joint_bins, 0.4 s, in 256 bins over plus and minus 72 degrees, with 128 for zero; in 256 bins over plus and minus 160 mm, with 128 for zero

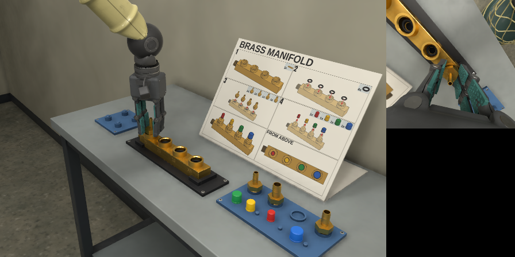R joints 153 -8 -6 113 15 -40 136, 677 -227 70, 2 0 -100, -50 87 -1, 30. Torso joints 528. Camera 125 -1006 537, 60 66 -45, 74 -67 0

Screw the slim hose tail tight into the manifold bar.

127 121 123 128 141 126 148 45 128
